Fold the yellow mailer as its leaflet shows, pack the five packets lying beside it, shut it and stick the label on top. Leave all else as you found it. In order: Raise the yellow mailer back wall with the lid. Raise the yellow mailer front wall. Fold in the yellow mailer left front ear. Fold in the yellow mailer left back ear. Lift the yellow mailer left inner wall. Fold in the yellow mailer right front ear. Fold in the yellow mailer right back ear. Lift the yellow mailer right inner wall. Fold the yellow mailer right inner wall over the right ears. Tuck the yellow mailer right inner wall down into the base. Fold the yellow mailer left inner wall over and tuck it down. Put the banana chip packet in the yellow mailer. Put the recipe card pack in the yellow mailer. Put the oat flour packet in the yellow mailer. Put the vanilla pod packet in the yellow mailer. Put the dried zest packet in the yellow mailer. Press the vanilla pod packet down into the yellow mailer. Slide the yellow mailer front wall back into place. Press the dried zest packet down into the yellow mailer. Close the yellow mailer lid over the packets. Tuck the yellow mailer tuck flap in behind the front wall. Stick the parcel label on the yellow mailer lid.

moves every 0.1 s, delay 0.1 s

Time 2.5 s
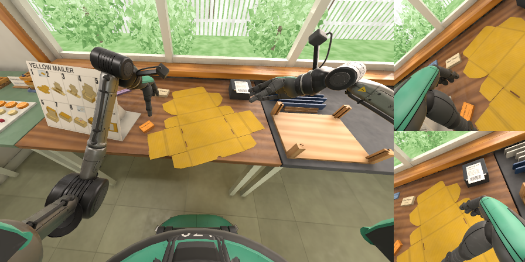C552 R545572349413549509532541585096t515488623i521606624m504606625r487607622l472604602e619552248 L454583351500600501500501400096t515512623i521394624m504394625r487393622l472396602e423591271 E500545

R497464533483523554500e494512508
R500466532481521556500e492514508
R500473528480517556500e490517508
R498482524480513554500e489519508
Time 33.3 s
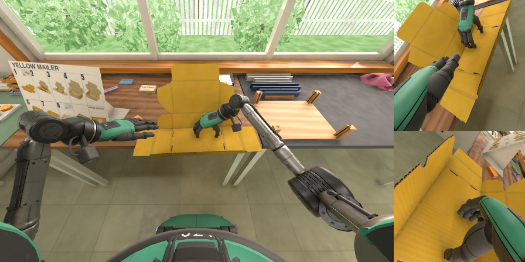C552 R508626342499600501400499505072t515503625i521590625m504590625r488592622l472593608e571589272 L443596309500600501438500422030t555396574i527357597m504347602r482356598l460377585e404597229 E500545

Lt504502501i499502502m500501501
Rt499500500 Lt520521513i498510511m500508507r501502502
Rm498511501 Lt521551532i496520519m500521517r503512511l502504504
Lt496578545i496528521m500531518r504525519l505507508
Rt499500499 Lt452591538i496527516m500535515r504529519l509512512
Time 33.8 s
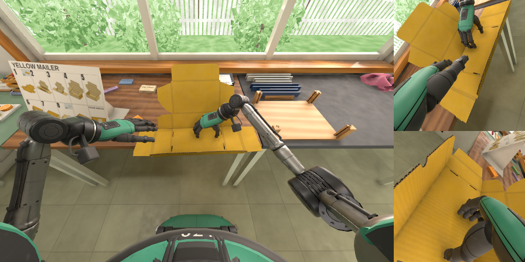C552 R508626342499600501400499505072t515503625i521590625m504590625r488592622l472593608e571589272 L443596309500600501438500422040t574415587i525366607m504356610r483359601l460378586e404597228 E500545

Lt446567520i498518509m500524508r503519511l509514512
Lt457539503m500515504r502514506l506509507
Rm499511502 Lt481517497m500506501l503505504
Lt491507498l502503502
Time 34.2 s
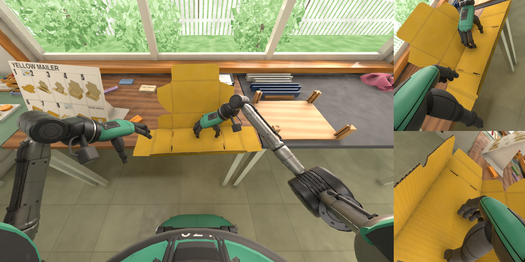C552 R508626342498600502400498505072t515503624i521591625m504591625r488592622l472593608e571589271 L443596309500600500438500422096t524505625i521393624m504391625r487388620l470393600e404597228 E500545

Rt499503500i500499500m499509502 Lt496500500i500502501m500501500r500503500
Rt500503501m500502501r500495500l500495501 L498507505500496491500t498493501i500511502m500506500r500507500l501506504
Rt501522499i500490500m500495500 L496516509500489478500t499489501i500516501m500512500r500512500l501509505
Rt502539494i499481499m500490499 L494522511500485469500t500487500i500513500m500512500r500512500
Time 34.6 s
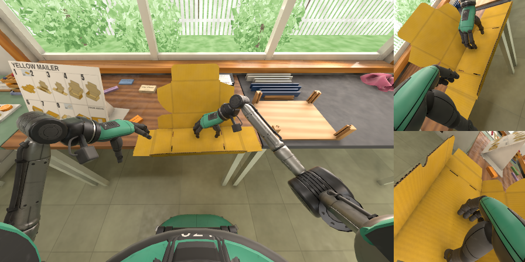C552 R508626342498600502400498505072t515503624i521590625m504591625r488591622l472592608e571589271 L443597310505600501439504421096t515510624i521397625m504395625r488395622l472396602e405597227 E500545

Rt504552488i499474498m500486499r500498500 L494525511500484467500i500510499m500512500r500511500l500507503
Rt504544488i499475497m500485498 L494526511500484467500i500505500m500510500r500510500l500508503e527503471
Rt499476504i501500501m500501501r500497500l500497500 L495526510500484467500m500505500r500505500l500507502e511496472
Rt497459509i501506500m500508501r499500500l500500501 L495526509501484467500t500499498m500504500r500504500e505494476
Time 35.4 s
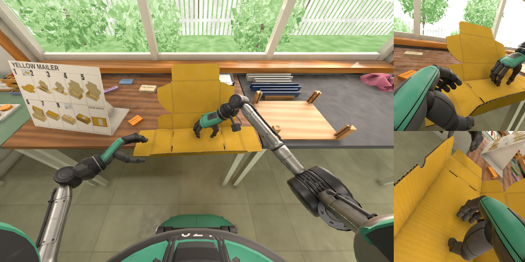C552 R508626343498600501400498505046t516522623i521584625m504583625r487586622l472588610e571589272 L442615317579558520499535406065t515494624i521414625m504414625r488414622l473412609e421599205 E500545

Rt498480500i500506500m499504500 L517496524496500500500t500502500i500497500m500499500e481501519
Rt498480499 L505497533493500501500
Rt499485499 L505498536491500501500t500504500
L512500533489500500500
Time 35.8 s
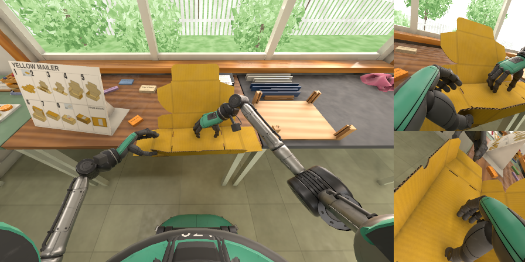C552 R508626343498600501400498505068t514503624i521585625m504586625r487586622l473587610e571589272 L452615326582555518502529404062t515492624i521415625m504415625r488414622l473412609e416599212 E500545

Rt501506501i501504500l499503499 L520501528487500500500
Rt501511501m500501501 L527502519486499500500t500499500
Rt501513501 L531502511485499500500t500498500
Rt501514501 L533503501489500500500
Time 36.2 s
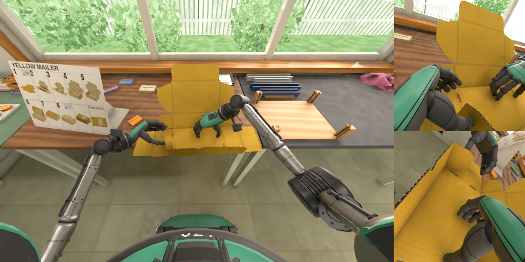C552 R508626343497600501400497505075t514497624i521587625m504587625r487586622l473587610e571589271 L461615337582557508502511401065t515494624i521414625m504414625r488414622l473412609e413601226 E500545

Rt501514500i500502500m499499501 L532504494495500501500t501497500
Rt501514500 L529505486
Rt501515500 L525507480
Ri500501500m499498501 L516507483
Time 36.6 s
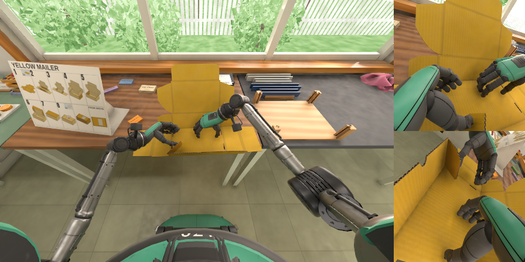C552 R508626343498600501400498505068t515504624i521587625m504588625r487586622l472587610e571589271 L474616334582558502502500400062t514491624i521414625m504414625r488414622l473412609e418602227 E500545

R501514499t501513500
L490498511t501501500
Ri501500501m500497502 L471492528
Rt502512501 L455488532499500500500t500502500e483495527
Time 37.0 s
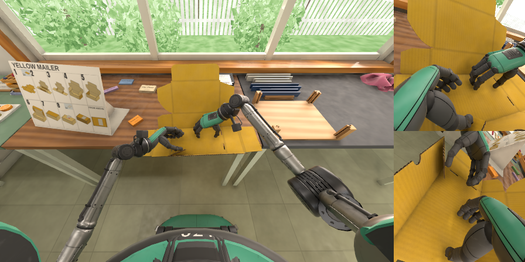C552 R508626343499600501400498505065t514507624i521587625m504588625r487586622l472587610e571589272 L477617331582558502503501400061t515491624i521414625m504414625r488414622l473412609e419603225 E500545

Rm500496502 L445488525499500501500
L446495525498500508500
Rt501509500 L452504533496501517500
Rt501508500 L458511541494501523500
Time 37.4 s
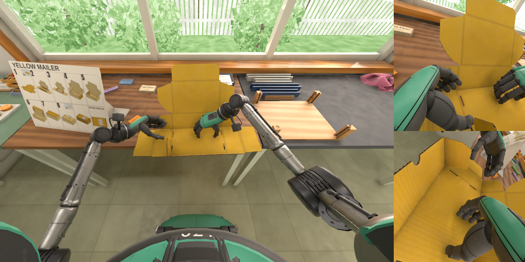C552 R508626343499600502400499505061t515510625i521586626m504586626r487586622l472587610e571589272 L456613343579562501502499400063t515492624i521414625m504414625r488414622l473412609e410599236 E500545

Ri500500499 L462515545493501526500
L487512535495500520500
Rt501507499 L523506518498500510500
Rm499497501l500503499 L534500497500500500500
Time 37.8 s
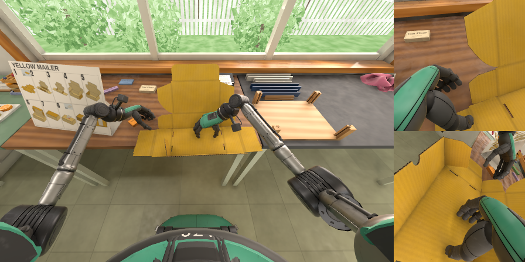C552 R508626343499600501400499505061t515509625i521586625m504586625r487586622l472587610e571589271 L441618359556583494502491400063t515492624i521414625m504414625r488414622l473412609e405592255 E500545

L518494480502499491500
L504494471502498485500
Rt501507500 L503497469502498482500i500501500
L510498471502499483500
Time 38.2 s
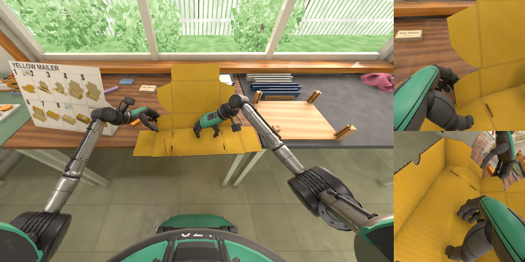C552 R508626343499600502400499505062t515509624i521586625m504586625r487586622l473589609e571589272 L450616352563577496503493400064t515492624i521413625m504414625r488414622l473412609e406595249 E500545

L518498474502500486500
L525497483503500490500i500503500
L530496494504500495500
Ri500500501 L532497504503500498500
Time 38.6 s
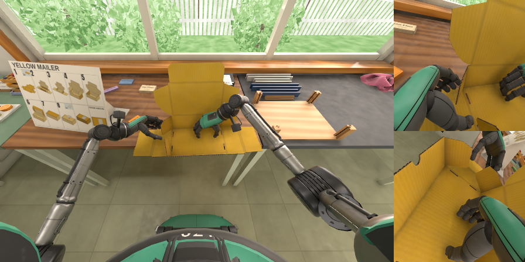C552 R508626343499600502400499505062t515509624i521585625m504586625r487586622l473589609e571589272 L457614341578563500503497400063t515492624i521414625m504414625r488414622l473412609e409599235 E500545

Rt502507501 L532500512502501499500
L529505517
L527509519
Rt502506500 L519509515
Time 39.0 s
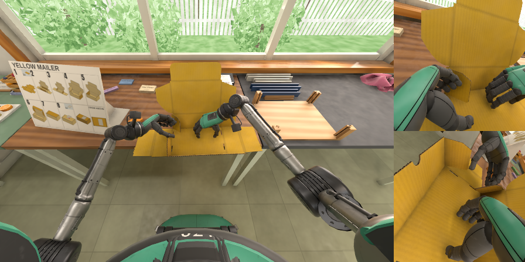C552 R508626343499600501400498505061t515509625i521585626m504586625r487586622l473589609e571589272 L470614345579561502502500400062t515492624i521416625m504414625r488414622l473412609e415601239 E500545

Rt502505500i499500500
L490497496i500499500
L472487485e485498483
L457485484e479495480
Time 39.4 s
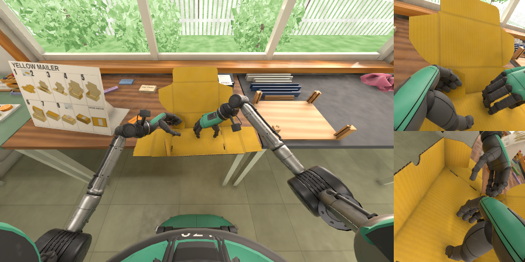C552 R508626342499600501400498505061t515509625i521585626m504585625r487586622l473589609e571589272 L473615347579561502502500400062t515492624i521416625m504415625r488415622l473412609e417602241 E500545

Rt502504500i500501500 L450488489500499500500i500499500
L450492487500498500500
Rm501498501 L454497478499495500500
L459500469499493499500
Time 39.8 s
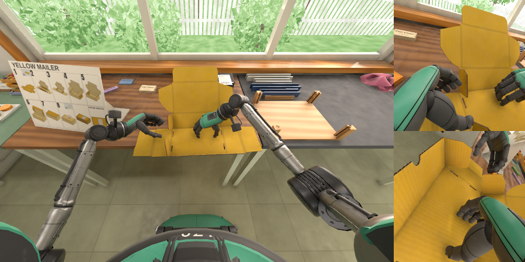C552 R508626342499600501400498505061t515509625i521585626m504585625r487586622l473589609e571589272 L454609340579562504504501400063t515492624i521415625m504414625r488414622l473412609e408599232 E500545

Rt502504500 L463501462500491499500
L465502459500490500500e506491446
Ri499501499 L466503459499490500500e512490448
Rt502503500 L475503470499493499500
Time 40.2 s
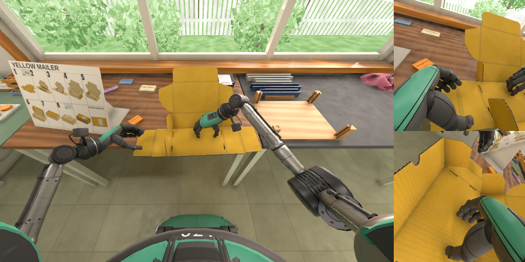C552 R508626343498600501400498505061t515509624i521585626m504585625r487586622l473589609e571589272 L437609324577562514517501402063t515492624i521415625m504414625r488414622l473412609e406595211 E500545

L489502488
hold
Ri500500501m500499501 L500501502
L500501501
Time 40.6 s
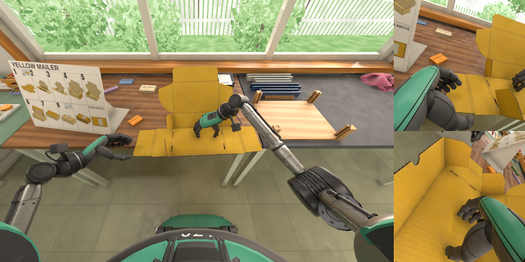C552 R508626343499600502400499505062t515508624i520586625m504585625r487586622l473589609e571589272 L430609316577561519524500403063t515492624i521415625m504414625r488414622l473412609e409592201 E500545

Rm499499501 L491509496500498498500
Ri501499500 L477522488501494495500
Rm499499501 L472533485502493493500
L477540487502494494500
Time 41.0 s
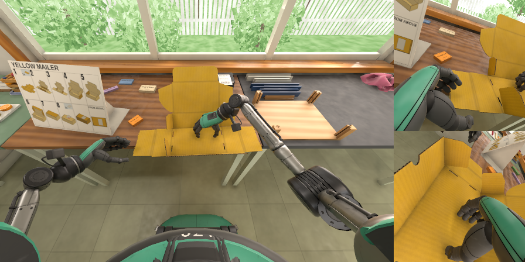C552 R508626343498600501400498505062t515509624i520586625m504585625r487586622l473589609e571589272 L425614314578558522527500404063t515492624i521415625m504414625r488414622l473412609e411592198 E500545

Rt501503501 L487545493501496496500
L497548499
L518536503
Rt502502500i501498500m499500501 L542515505e509499493
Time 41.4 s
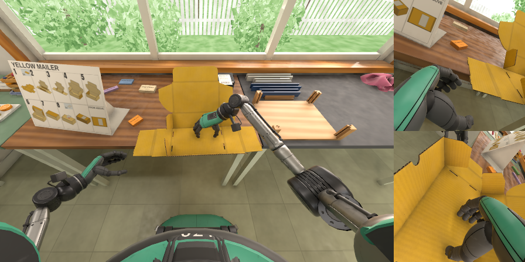C552 R508626343499600501400499505062t515509624i521586625m504585625r487586622l473589609e571589272 L418629310580553528533500406063t515492624i521415625m504414625r488414622l473412609e418595198 E500545

L544491504e501493487
L528474502e497491487
L516465503503503502500e494494493
L513464505508509504500
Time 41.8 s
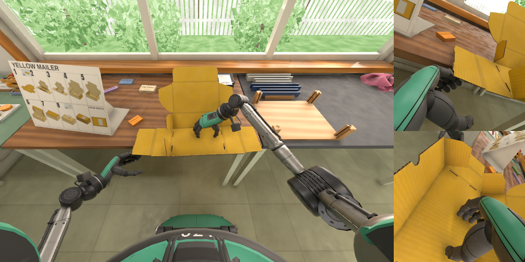C552 R508626343499600501400499505062t515509624i521586625m504585625r487586622l473589609e571589272 L433631311580553528533500406063t515492624i521414625m504414625r488414622l473412609e420593194 E500545

L515468507513514506500
Rm500501502 L517471509515516508500
L519475511516517508500
Ri501498501 L521479513517518508500i501500500
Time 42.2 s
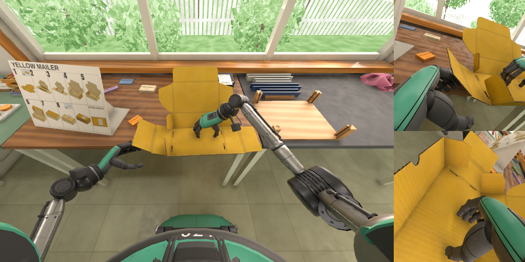C552 R508626343499600501400499505062t515508624i521586625m504585625r487586622l473589609e571589272 L440616313580556523515519403063t515492624i520415625m504414625r488414622l473412609e416593196 E500545

L526483515516518508500
Rt502502501 L532486517515516507500
Ri500499500m499502501 L535491518514515507500i501499501
L536497518513514507500
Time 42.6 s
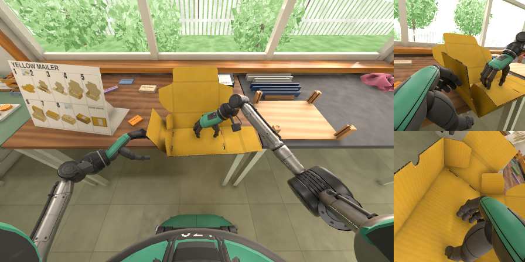C552 R508626343498600502400498505061t515508624i522585626m504585625r487586622l473589609e571589272 L451609318578560517487542410062t515492624i521416625m504414625r488414622l473412609e413597207 E500545

Rt501501500 L527500513509510505500i501498500
L512501507
L490498502500501500500
Rm499502501 L467493500i500497500
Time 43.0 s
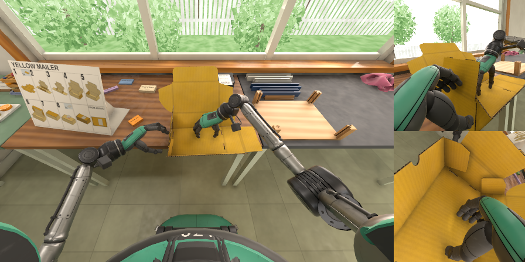C552 R508626342499600501400499505061t515509625i521586625m504585625r487586622l473589609e571589272 L462608323576563514471552420062t515492624i522416625m504414625r488414622l473412609e413599216 E500545

Ri500498500 L454495500500500500500
Rm499502501 L450503500i499499500
L450504501501501500500
Rt502500500 L452497504503503501500i499501500
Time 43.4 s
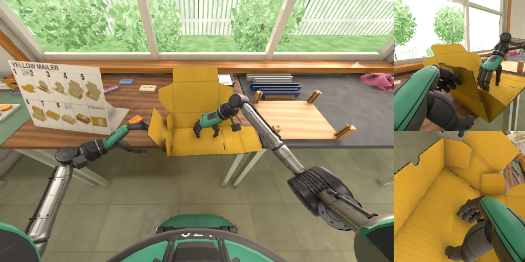C552 R508626343499600501400499505062t515509624i521586625m504585625r487586622l473589609e571589272 L445606322576563514471552420064t515492624i522413625m504414625r488414622l473412609e408597216 E500545

L456486508505506503500i500501500
Rm500503501 L460475510507509505500
Rm500503502 L473476509506508504500
L489488505
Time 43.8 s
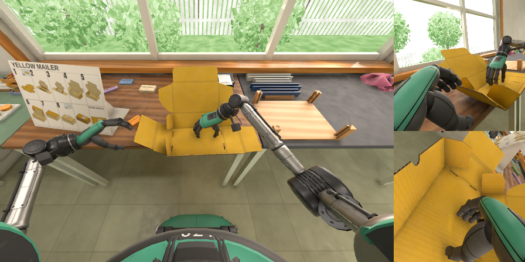C552 R508626342499600501400499505062t515508624i521586625m504585625r487586622l473589609e571589272 L425601324575565512462557427063t515492624i521414625m504414625r488414622l473412609e400594224 E500545

hold
L500501502500500500500
Ri499498501m499504502
Rt502500501 L501501502
